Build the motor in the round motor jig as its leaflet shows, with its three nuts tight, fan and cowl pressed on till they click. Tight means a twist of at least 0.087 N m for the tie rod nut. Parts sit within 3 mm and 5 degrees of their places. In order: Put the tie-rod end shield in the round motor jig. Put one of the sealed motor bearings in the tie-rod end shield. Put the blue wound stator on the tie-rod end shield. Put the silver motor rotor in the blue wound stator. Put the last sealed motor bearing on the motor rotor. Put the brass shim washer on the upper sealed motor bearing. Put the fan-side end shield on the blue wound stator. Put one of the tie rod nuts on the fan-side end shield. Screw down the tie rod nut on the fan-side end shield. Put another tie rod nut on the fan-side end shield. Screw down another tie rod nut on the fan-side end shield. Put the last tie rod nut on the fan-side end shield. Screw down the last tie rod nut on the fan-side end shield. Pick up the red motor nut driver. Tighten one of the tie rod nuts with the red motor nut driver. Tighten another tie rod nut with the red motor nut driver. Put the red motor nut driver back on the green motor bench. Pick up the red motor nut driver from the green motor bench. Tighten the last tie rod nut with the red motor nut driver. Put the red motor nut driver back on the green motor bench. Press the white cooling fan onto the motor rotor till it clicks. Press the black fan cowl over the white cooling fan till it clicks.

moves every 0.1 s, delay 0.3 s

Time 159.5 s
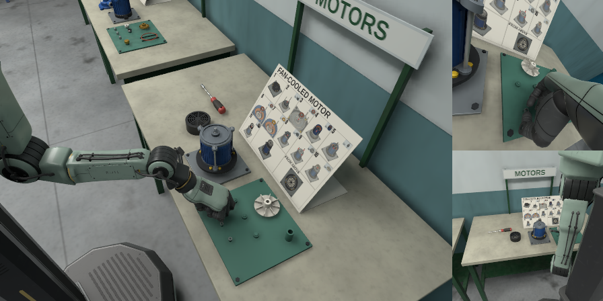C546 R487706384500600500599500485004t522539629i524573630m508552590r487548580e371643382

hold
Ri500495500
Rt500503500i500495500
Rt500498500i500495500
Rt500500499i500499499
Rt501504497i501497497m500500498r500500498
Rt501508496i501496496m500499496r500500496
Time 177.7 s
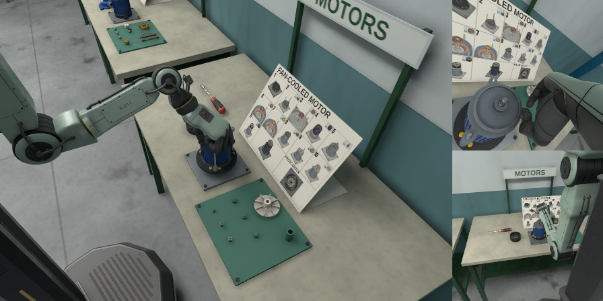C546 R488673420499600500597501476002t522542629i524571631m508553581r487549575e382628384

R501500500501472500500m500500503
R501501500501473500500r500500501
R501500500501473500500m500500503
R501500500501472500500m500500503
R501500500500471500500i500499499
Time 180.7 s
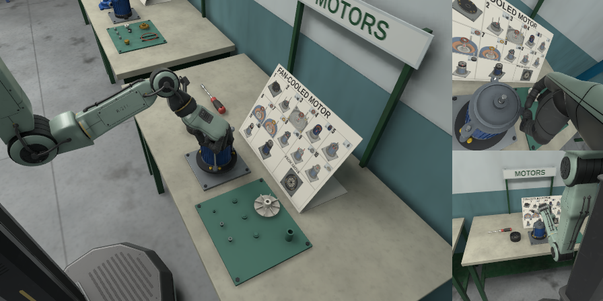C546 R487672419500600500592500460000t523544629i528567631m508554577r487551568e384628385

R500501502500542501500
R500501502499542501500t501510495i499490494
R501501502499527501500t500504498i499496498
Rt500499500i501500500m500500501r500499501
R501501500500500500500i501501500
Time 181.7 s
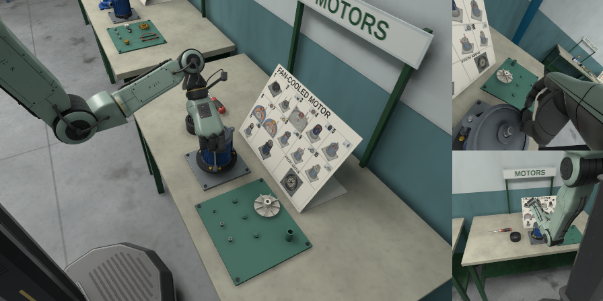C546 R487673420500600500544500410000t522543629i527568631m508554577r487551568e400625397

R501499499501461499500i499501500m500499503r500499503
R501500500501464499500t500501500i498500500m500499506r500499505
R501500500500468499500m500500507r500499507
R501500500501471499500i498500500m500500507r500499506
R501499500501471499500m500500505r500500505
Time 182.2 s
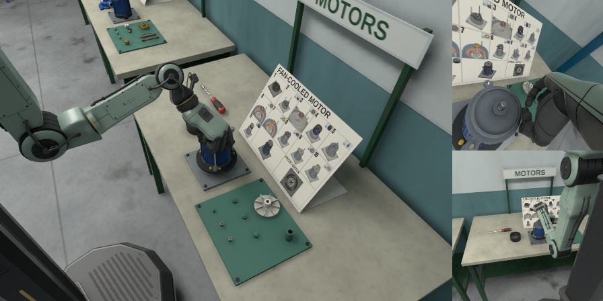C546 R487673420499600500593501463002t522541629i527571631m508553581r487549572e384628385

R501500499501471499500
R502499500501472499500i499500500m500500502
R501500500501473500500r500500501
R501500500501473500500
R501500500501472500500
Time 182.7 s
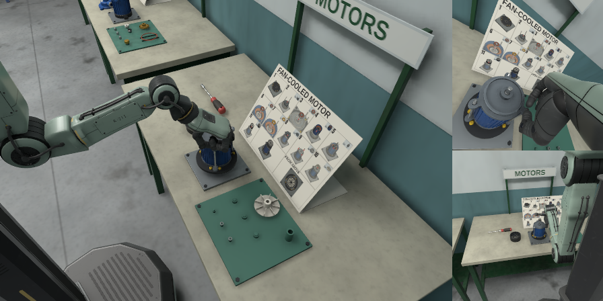C546 R488673420500600500598501518001t523542629i525571631m508552589r487549579e379628382

R501500500500471500500
R501500501500471500500
R500500501500476500500t499503500i500497500
Rt500505500i501494500
R500500500t500505500
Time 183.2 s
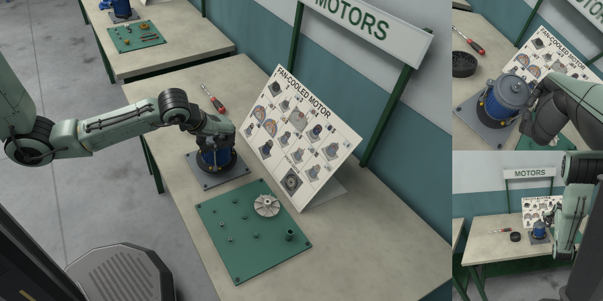C546 R488673420500600500575500566001t523542629i524571631m508552589r487549580e385628383

R500500500500502500500t500499500
R500501500500507500500t500503497i500496497m500500499r500500499
R500501500500517501500m500500497r500500497
R499500499500525500500t501505498i501496497r500500496
R499500499500528499500t501506498i501496498m500500497
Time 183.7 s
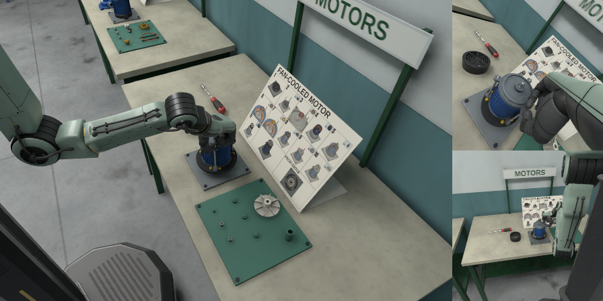C546 R489672420500600500571500570000t522543629i525567632m508552589r487549580e386628383

R499500499500528500500i501495498m500500497r500500497
R499500500500528500500t501507497i501494497m500500497r500501497
R499501500500528500500
R499501500500528500500t501507497i501493496m500500497r500501498
R499501501499528500500
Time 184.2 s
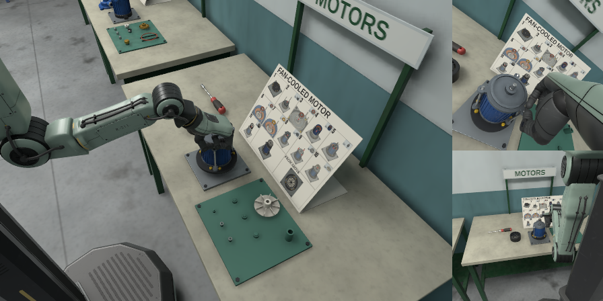C546 R488672419499600500597501526000t522544629i525567631m508553584r487549574e379628382

R499501501499529500500t501509496i501492495m500500497r500500498
R499501501499529500500
R499501501499530500500t502510496i502490495m500501498r500501498
R499501501500534500500
R500501501500537501500t501511495i502489494m500501498r500501498
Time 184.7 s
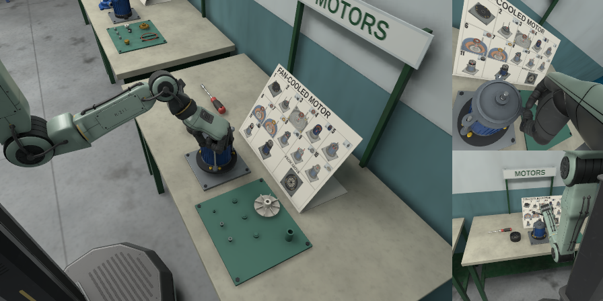C546 R487672419500600500596500472000t522544629i524567631m508553580r487550572e382628384

R500501501500539501500
R500501502499541501500t502512494i503488493m500500498r500500498
R500501502499542502500
R500501501500529502500
R501501501500512501500
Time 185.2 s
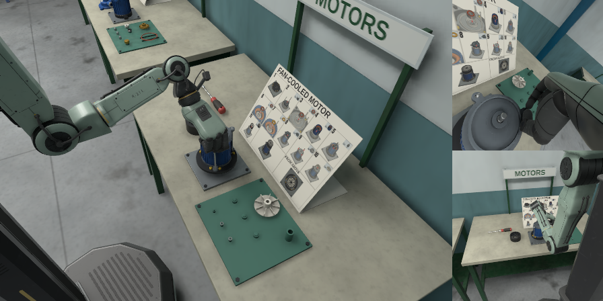C546 R487672420501600500554500416000t522544629i525567632m508554578r487551569e396626394

Ri499489493m500500499r500501499
hold
R501501500
hold
Rt501507496i501493496
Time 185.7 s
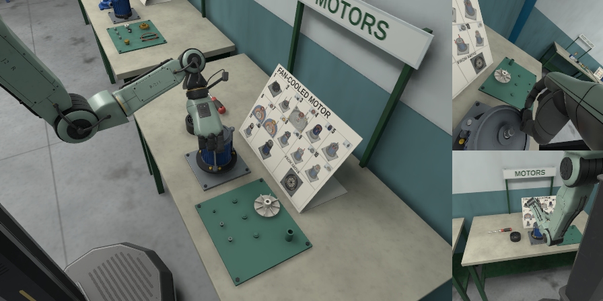C546 R487672420501600500530500405000t522544629i525567631m508554576r487552568e403624399

R500501500500498501500t500501499i500499499
Rt500499500i500501500
R500501500500498500500
R500501500500491500500t500499500i500502500
R501501499500474500500t500498500
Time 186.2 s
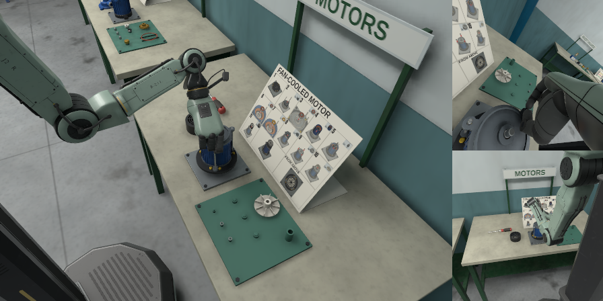C546 R487672420500600500532500405000t522544629i525567631m508554576r487552567e403624399

R501501499500461500500t500497500i499503500
R500500498500458500500t500497500
R500500498501461499500t500497500
R501500499501463499500t500501500m500499506r500498505
R502500500501466499500m500498509r500497508
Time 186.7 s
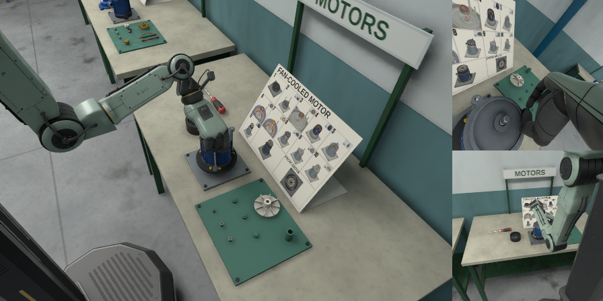C546 R487673420498600499574501433002t522541629i524571631m508554576r487552567e392627390

R501499500501469499500i500500499m500498509r500497508
R501499500501471499500m499500507r500499506
R501500500501471499500r500500504
R501500500501472499500r500500503
R501500500500473499500m500501502
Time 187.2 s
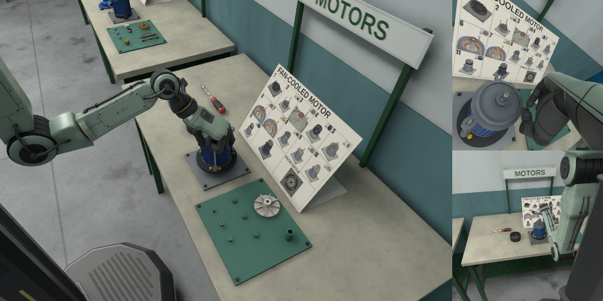C546 R488673420499600500599501489001t522542629i524571631m508551586r487549576e381628383

R501500500500473500500i500499500
R501500500501472500500r500500501
R502500500501471500500
R502499500501471500500
R501499500500472500500
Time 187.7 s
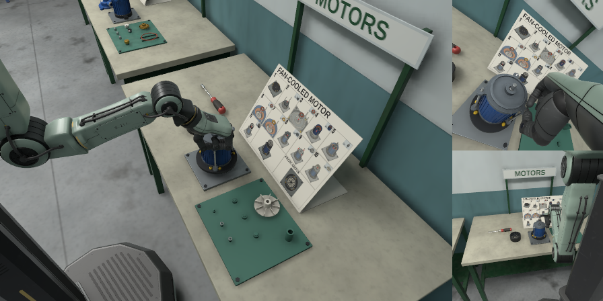C546 R488673420500600500591500542001t522542629i524571631m508553589r487549579e380628383

R500500500500481500500t500504500i500496500
Rt500505500i500495500
R500500500500501501500i501495500
R500500501500503501500t500500499i500499499
R500500500500510500500t501503497i501497497m500500499r500500498
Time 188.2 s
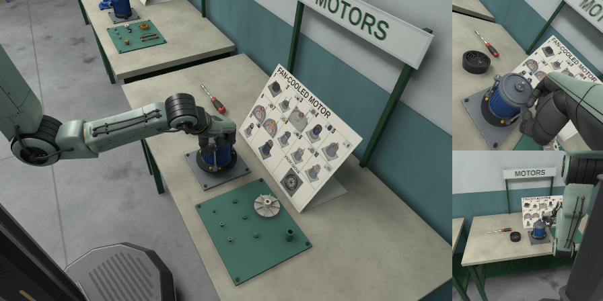C546 R489673420500600500568500574000t522544629i524568631m508553589r487549580e387628383

R500501500500521500500m500500497r500500497
R499500500500527500500t501504499i501497499m500500496r500500496
R499500500500528500500t501505498i500496499m500500496
R499500500500528500500t501506498m500500497r500501497
R499501500499528499500i500495498m500500497r500501497
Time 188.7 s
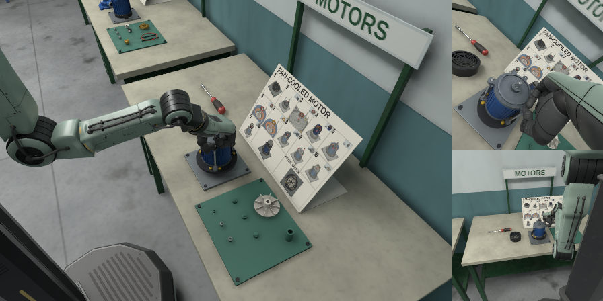C546 R488673420499600500585501552000t522544628i525567630m508553587r487549577e382628383

R499501500499528499500t502507497m500500497
R499501500500528500500i501494497m500500497r500500498
R499501500500529500500t502508497r500500498
R499501501499530500500
R499501501499530501500t502509496i502492496m500500498r500501498
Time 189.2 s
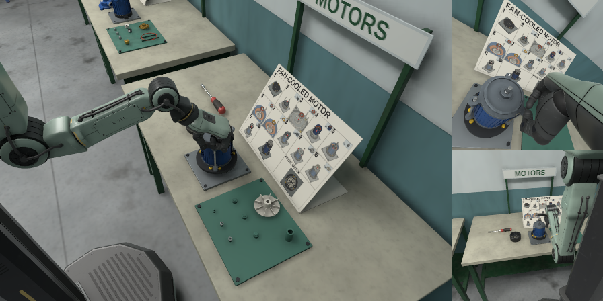C546 R488672419500600501600500501000t522544629i525567631m508553582r487550573e379628382

R500501501500531501500
R500501501500535500500t502510495i502491495m500501498r500501498
R500501502499538500500
R500501502499540501500t502511494i501490494m500501498r500501498
R501501502499543501500
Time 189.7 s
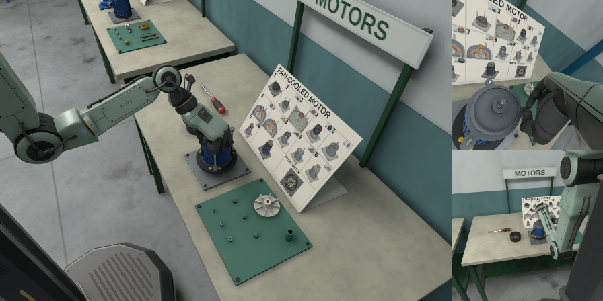C546 R487672419500600501583500444000t522544629i525567631m508553579r487551570e387628387

R501501502499539501500t501508496i501493496
R501501501500521501500t501502499i501498499m500500501r500499501
R501501501500505501500t501500500i501500500
R501501500500499501500t501499500i501501500
R501501500500492501500t501498500i500502500
